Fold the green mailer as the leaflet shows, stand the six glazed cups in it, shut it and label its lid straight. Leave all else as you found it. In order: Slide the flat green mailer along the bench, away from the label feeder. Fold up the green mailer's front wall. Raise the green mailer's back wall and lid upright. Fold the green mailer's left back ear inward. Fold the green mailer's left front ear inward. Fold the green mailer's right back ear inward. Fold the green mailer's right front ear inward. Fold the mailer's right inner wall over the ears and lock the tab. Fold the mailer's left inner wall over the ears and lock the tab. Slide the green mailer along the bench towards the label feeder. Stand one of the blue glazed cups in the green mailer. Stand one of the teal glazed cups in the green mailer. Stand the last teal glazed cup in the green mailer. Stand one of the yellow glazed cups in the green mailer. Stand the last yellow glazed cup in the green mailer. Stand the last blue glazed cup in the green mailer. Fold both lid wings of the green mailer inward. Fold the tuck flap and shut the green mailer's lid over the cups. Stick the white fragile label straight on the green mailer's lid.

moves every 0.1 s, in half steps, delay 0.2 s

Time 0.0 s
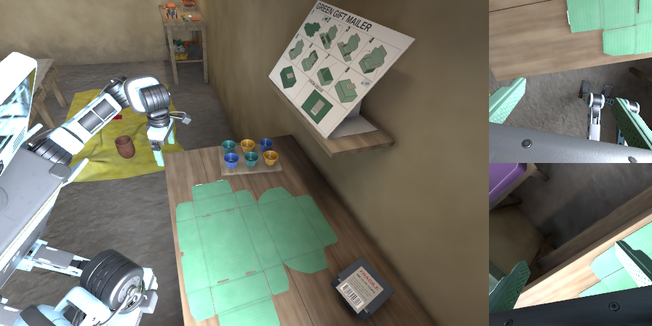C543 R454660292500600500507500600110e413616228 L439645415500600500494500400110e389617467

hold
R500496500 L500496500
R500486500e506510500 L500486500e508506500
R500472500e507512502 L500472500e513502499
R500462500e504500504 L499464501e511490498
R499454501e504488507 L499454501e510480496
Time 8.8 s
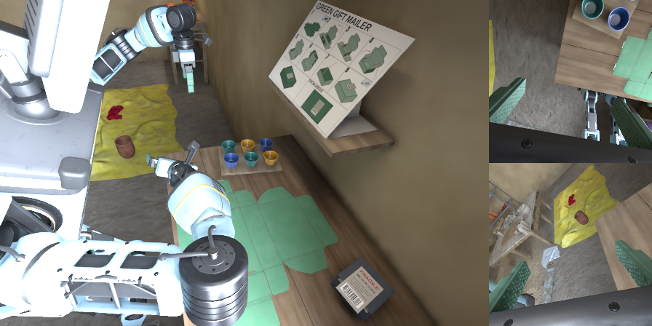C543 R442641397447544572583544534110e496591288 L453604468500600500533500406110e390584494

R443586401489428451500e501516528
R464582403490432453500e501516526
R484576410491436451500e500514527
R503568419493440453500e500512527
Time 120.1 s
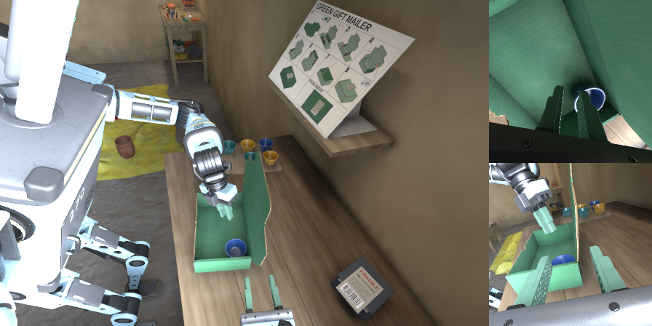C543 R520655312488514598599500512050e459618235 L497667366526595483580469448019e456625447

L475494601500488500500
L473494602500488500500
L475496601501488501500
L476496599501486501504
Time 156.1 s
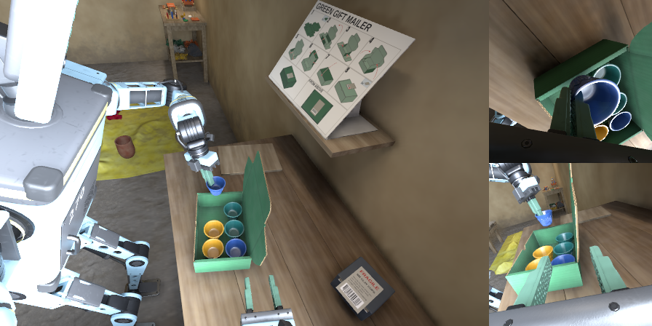C543 R520655312488514598599500512050e459618236 L480664394526595483579469447003e435620476

L500538470
hold
L500500500
hold
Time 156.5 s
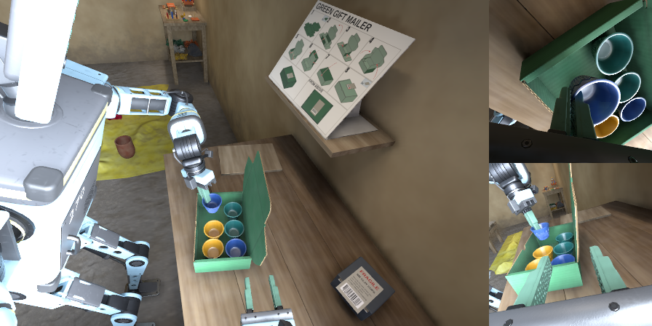C543 R520655312488514598599500512050e459618236 L479671384525595481576469443003e442626467

L500508500
L499544501
L497578503501498501500
L497570503
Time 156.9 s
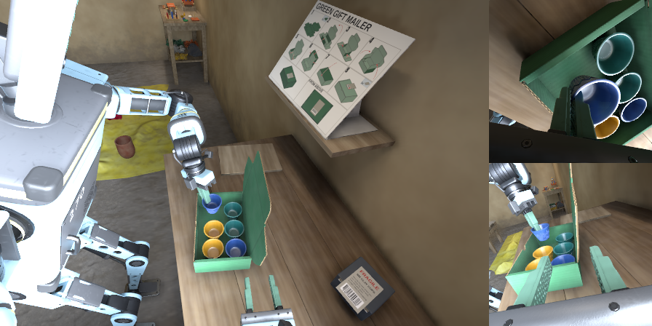C543 R520655312488514598599500512050e459618236 L479672384525595481576469443003e442626467

L499538499500500500511
L499514499
hold
hold
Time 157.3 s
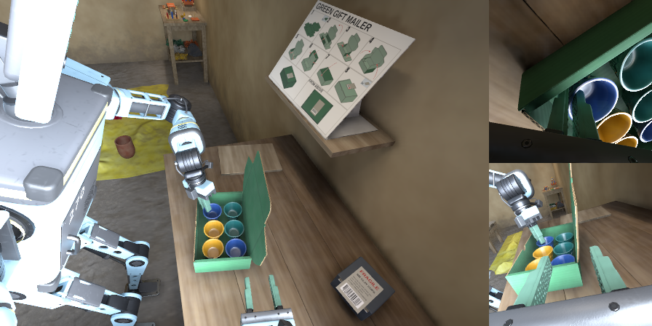C543 R520655312488514598599500512050e459618236 L478685384525595482576469443014e439632467

L499498501
L497478503
L497452505
L503424506
L508412506499498501505
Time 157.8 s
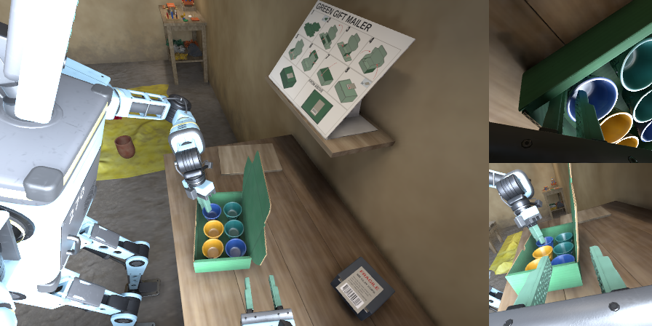C543 R520655312488514598599500512050e459618236 L478683384525595482576469443014e439632467

L512434519491490508500
L517466533484480515505e480476534
L519484542481476517500
L519484542479476519504
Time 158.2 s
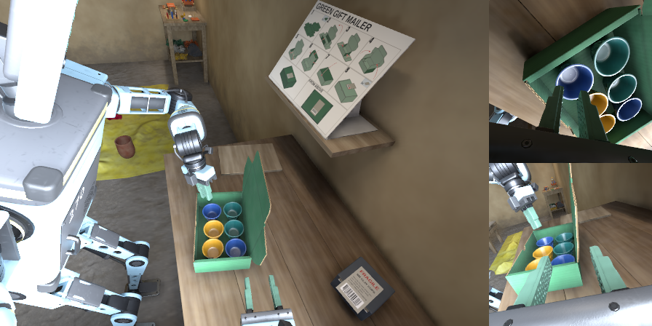C543 R520655312488514598599500512050e459618236 L479668386523595480579470446019e440625470

L519484542479476519500
L518484541479474519503
L518484541479474519500
R501494504 L519482542479474519504
